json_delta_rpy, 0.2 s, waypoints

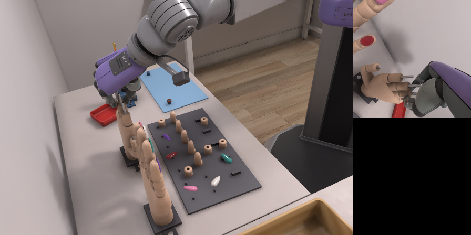R 753 -386 951, -29 -41 -87, 82 -58 0, 0, tips 16 33 122, 16 60 122, 7 33 70, -8 28 64, -17 31 56. Base. Camera 1126 35 1312, -64 -47 -61, -52 85 -11

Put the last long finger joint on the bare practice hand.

{"arm": {"position": {"x": -0.3, "y": -0.4, "z": -0.3}, "thumb": {"thumb_x": 0.2, "thumb_y": -0.7, "thumb_z": -0.1}, "index": {"index_x": -0.1, "index_y": 1.9, "index_z": 0.2}, "middle": {"middle_x": 0.0, "middle_y": 0.1, "middle_z": 0.2}, "ring": {"ring_x": 0.0, "ring_y": 0.0, "ring_z": -0.7}, "little": {"little_x": 0.5, "little_y": 0.0, "little_z": -0.1}}, "base": {"forward": 0.2, "left": 0.1, "turn_left": 0.0}}
